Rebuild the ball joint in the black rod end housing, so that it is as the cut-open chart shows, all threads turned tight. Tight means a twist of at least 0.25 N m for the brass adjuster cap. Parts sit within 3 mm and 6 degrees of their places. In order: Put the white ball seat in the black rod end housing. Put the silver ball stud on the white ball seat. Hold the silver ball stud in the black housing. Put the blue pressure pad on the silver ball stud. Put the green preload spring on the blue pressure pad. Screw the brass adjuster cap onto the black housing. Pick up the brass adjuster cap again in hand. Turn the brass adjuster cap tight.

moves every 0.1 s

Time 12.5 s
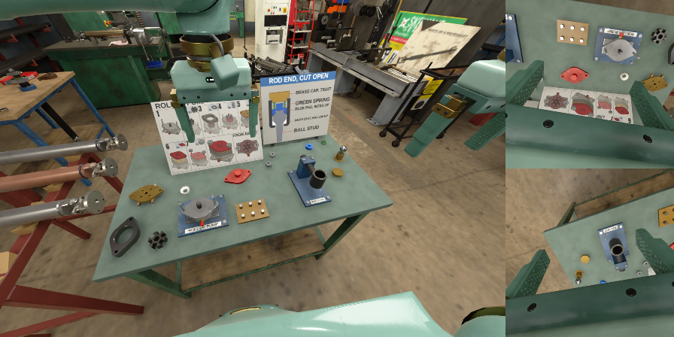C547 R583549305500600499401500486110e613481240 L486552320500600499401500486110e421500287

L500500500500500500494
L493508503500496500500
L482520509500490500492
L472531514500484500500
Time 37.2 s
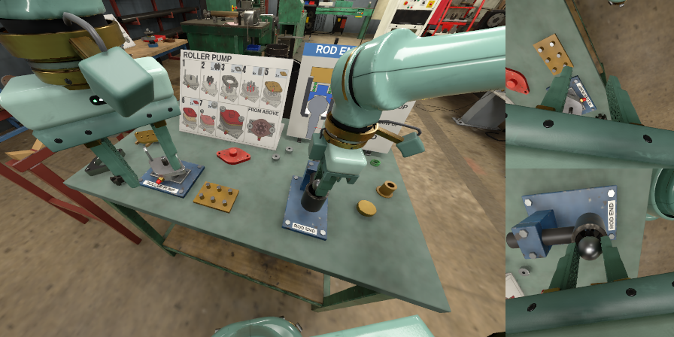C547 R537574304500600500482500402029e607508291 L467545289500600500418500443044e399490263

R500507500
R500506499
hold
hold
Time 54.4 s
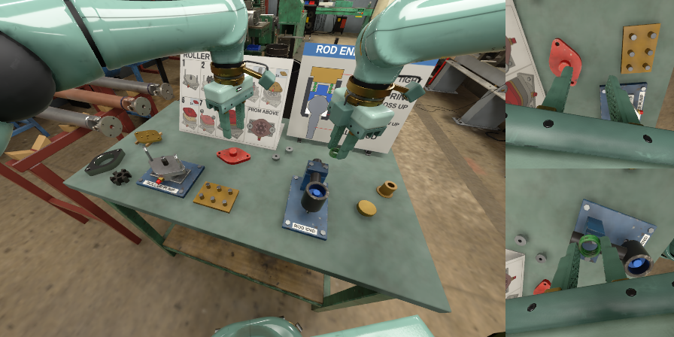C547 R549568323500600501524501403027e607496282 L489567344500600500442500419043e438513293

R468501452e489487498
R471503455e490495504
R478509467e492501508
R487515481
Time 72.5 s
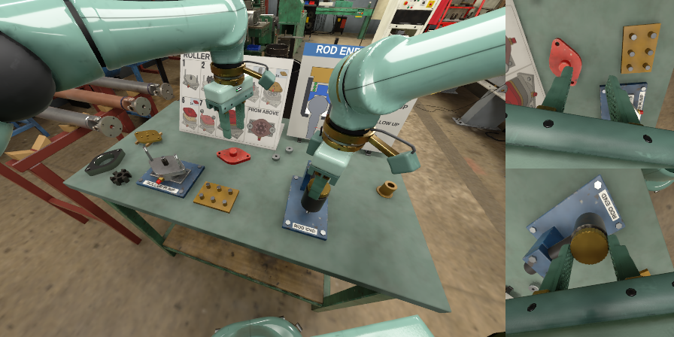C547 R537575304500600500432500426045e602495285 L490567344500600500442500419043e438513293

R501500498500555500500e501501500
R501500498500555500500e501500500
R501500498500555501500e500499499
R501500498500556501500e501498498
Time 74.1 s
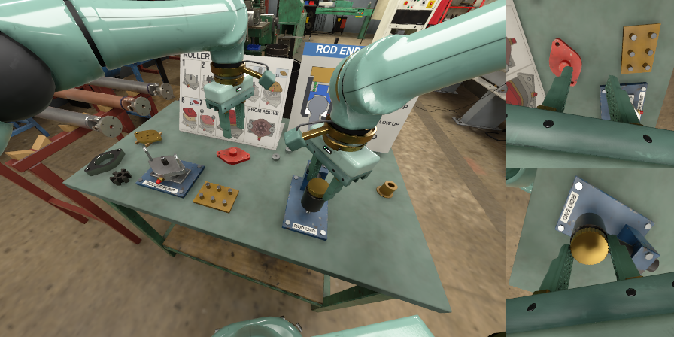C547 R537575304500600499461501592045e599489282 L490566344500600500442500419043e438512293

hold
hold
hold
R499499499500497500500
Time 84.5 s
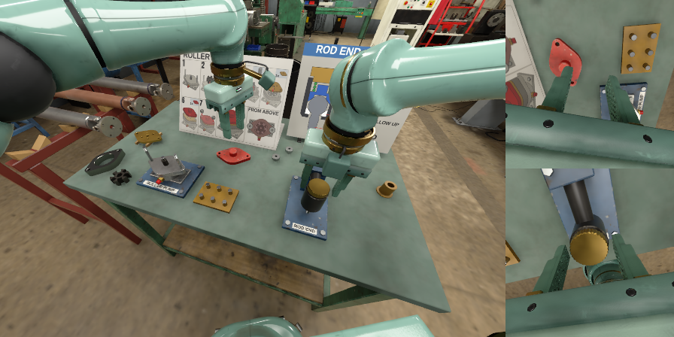C547 R537576304500600500597500475056e608513292 L489567344500600500442500419043e438513293

R500499499501444500500e499501500
R500499500500444499500e499498500
R500499500500445499500
R500499500500445500500e502500499
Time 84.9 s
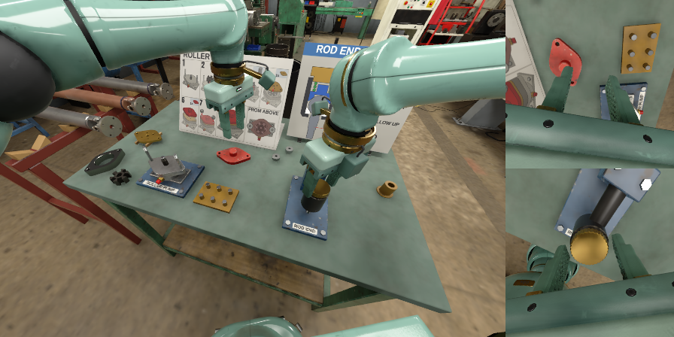C547 R537576304500600500586500552056e608513292 L490566344500600500442500419043e438513293

R500500499500444500500e500498499
R500499499500444500500
R500500499500450499500e501500500
R500500500500461500500
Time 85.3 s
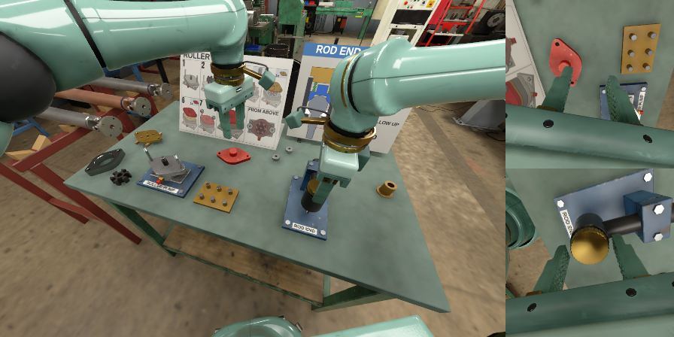C547 R537576304500600500528500596056e608513292 L489567344500600500442500419043e438513293

R500499500500475500500
R500499499500489500500
hold
hold
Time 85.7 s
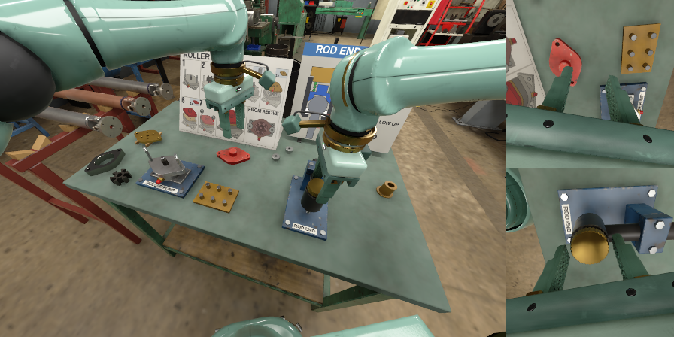C547 R537576304500600500512500599056e608513292 L489566344500600500442500419043e438513293

R500500499500500500477
hold
hold
hold
R500500499500513500500
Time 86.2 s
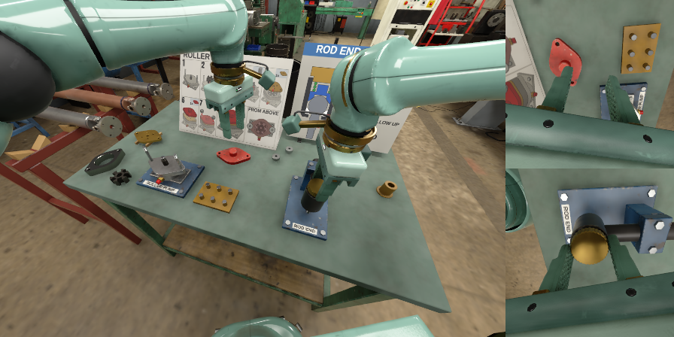C547 R537576304500600500512500599046e608514292 L489567344500600500442500419043e438513293

R500500499500535500500
R500500499500551501500
R500500499500556501500e497484494
R500500499500557501500
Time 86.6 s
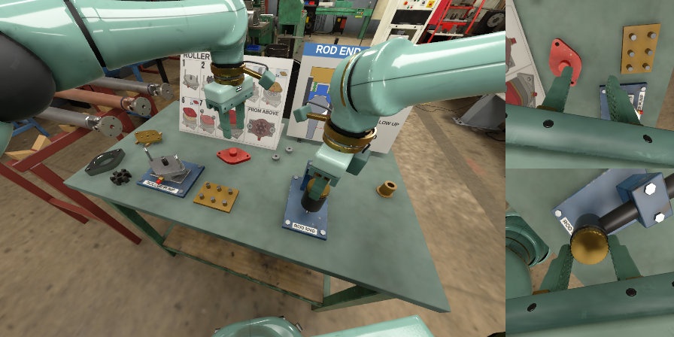C547 R537576304500600500568500574046e607508290 L489567344500600500442500419043e438513293

R500500499500557501500e495484494
R500500500499557501500
R500500500499558501500
R500500500500558501500e493482492
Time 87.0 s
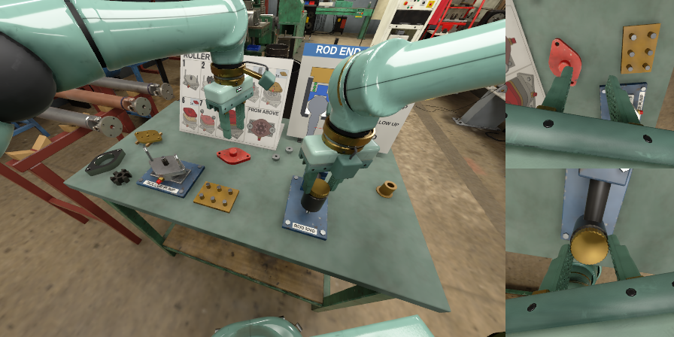C547 R537576304500600500600500500046e604500288 L490567344500600500442500419043e438513293

R500500500500557501500
R501500500500557501500e496490495
R501500500500557501500e500499499
R501500500501557501500e502500499
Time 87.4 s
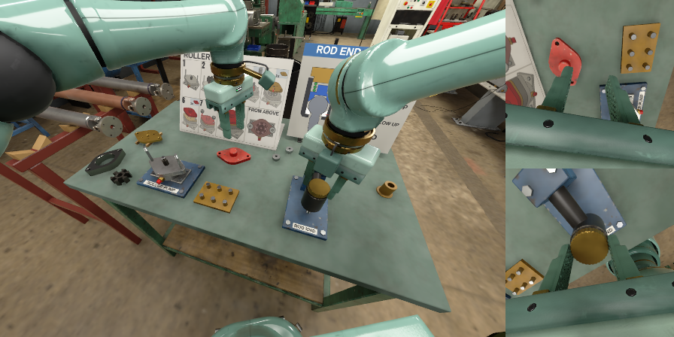C547 R537576304500600500568499427046e602495286 L490567344500600500442500419043e438513293

R501500500501557501500e500498498
R501500500501558501500e501500499
R501500499501558501500e502502500
R501500499501557501500e502502500
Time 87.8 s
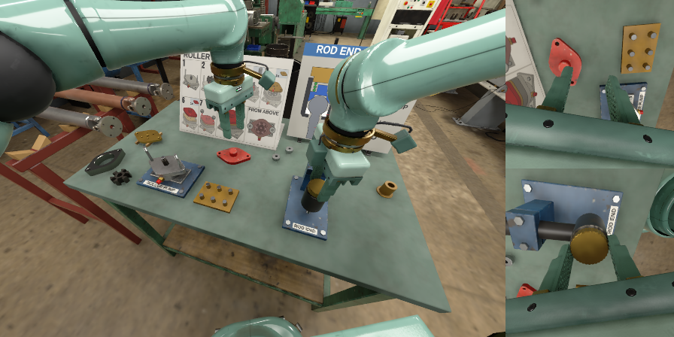C547 R537576304500600499493499400046e602495285 L490567344500600500442500419043e438513293

R501500499501557500500e501500500
R501500499500558500500e501501500
R501500499500558500500e500500500
R501500499500558500500e500500500
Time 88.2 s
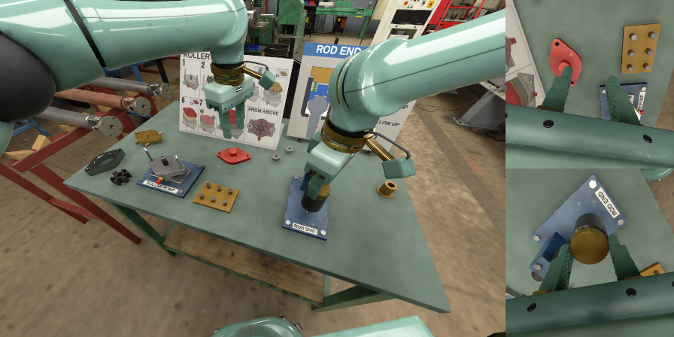C547 R537576304500600500422500437046e602495285 L490567344500600500442500419043e438513293

R501500498500558500500e501500500
R501500499500552501500e501502500
R500500500500541501500e502503501
R500500500500527500500
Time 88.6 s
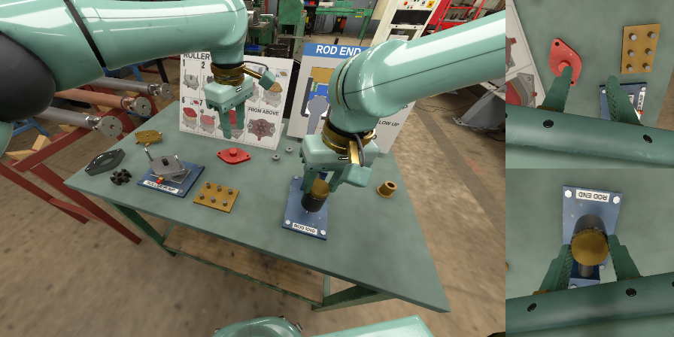C547 R537576304500600500400500502045e602495286 L490567344500600500442500419043e438513293

hold
R501500500500505500500
hold
hold
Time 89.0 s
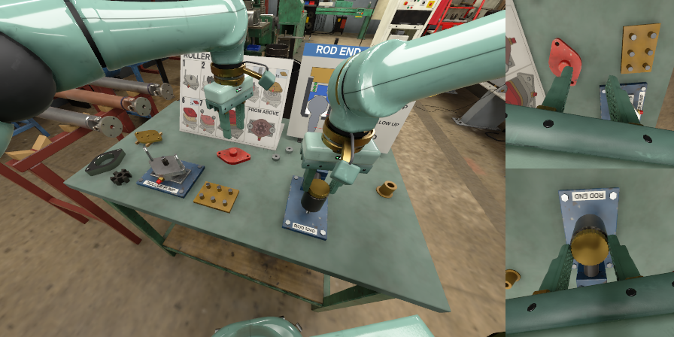C547 R537576304500600499401500512045e602495286 L490567344500600500442500419043e438513293

R501500500501502500514
hold
hold
hold
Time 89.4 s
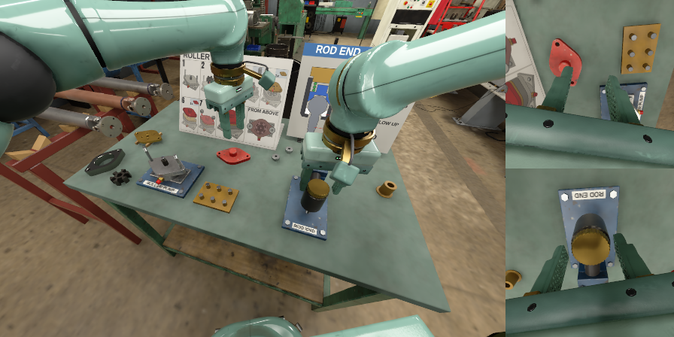C547 R537576304500600500401500514059e602495285 L489567344500600500442500419043e438513293

R499492499
R500478499e503494492
R500464499500500500514
R500453499
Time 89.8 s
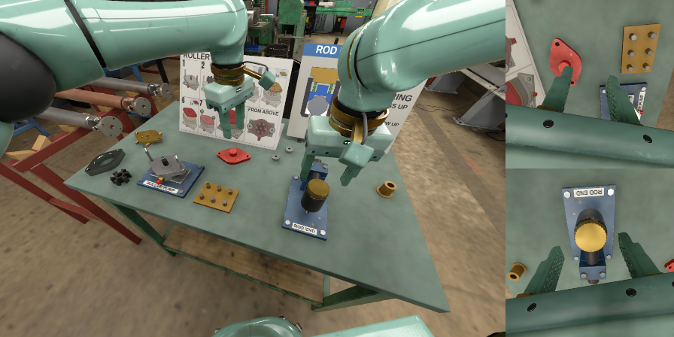C547 R537566304500600500401500514073e603492282 L489567344500600500442500419043e438513293

R499453499500500500510
R499459499e499487485
R500473499
R500487499499500500500
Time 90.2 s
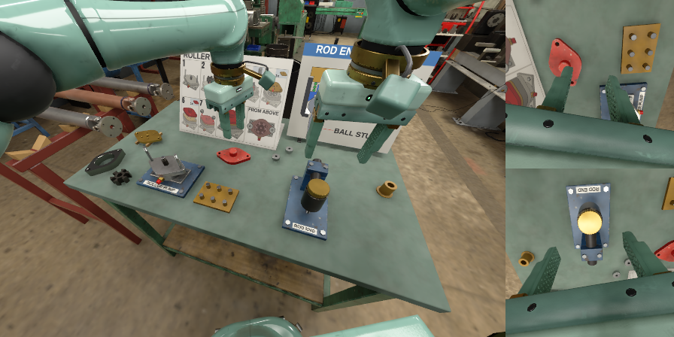C547 R537551304500600500401500514080e603486275 L490567344500600500442500419043e438513293

R500497499
hold
hold
hold
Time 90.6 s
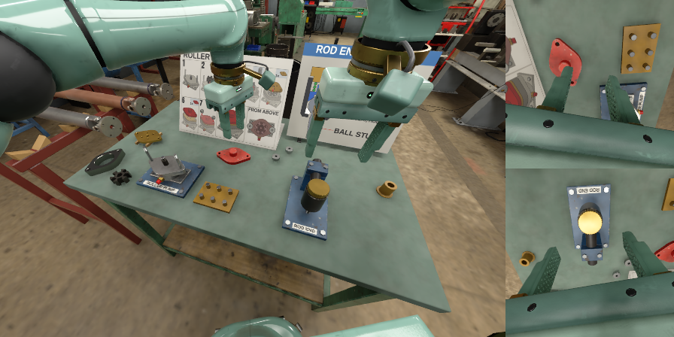C547 R537551304500600500401500514080e603486275 L489567344500600500442500419043e438513293

hold
hold
R500500499
hold
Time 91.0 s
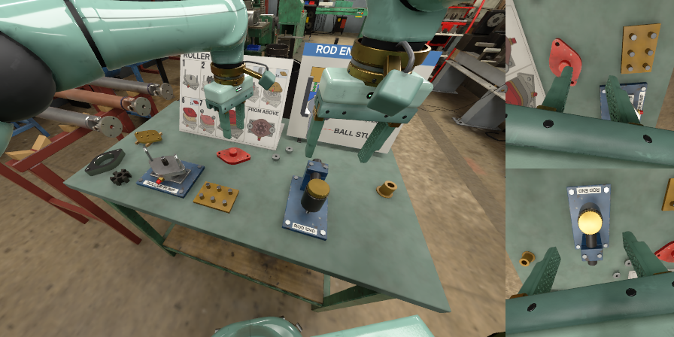C547 R537551304500600500401500514080e603486275 L489567344500600500442500419043e438513293

hold
hold
hold
hold
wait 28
done
